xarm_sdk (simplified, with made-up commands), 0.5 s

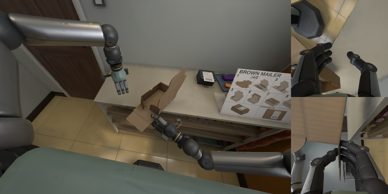R 408 17 894, 54 84 1, 4 -1 -100, 0, tips 0 -8 144, 23 8 146, 0 7 145, -23 6 145. L 537 230 960, -4 -3 -100, 89 46 -5, 40, tips 0 30 145, 23 -28 146, 0 -28 147, -23 -28 147. Base. Head 10 52. Camera 129 13 1442, 60 11 -79, 17 -99 0
right.set_servo_cartesian([407.9, 16.8, 894.3, -89.4, -2.1, -32.5])
right.set_gripper_position(0)
right.move_thumb(0.0, -8.3, 144.1)
right.move_index(23.0, 7.9, 145.5)
right.move_middle(0.0, 7.0, 144.9)
right.move_ring(-23.0, 5.8, 145.1)
left.set_servo_cartesian([537.2, 229.7, 960.0, -177.3, 0.5, 117.4])
left.set_gripper_position(268)
left.move_thumb(0.0, 29.6, 145.1)
left.move_index(23.0, -28.1, 146.4)
left.move_middle(0.0, -27.8, 147.0)
left.move_ring(-23.0, -27.9, 146.8)
base.move(0.0, 0.0, 0.0)
head.move(9.9, 52.1)

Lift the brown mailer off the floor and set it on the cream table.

right.set_servo_cartesian([414.7, 101.4, 867.0, -88.4, -3.0, -31.5])
right.move_thumb(0.0, 7.8, 136.1)
right.move_index(23.0, -7.2, 137.8)
right.move_middle(0.0, -3.7, 139.3)
right.move_ring(-23.0, -5.1, 139.9)
left.set_servo_cartesian([602.1, 204.8, 960.6, -176.8, 1.9, 95.4])
left.set_gripper_position(269)
left.move_thumb(0.0, 30.1, 145.2)
left.move_index(23.0, -28.3, 146.7)
left.move_middle(0.0, -27.3, 146.5)
left.move_ring(-23.0, -28.2, 146.8)
head.move(9.8, 52.2)
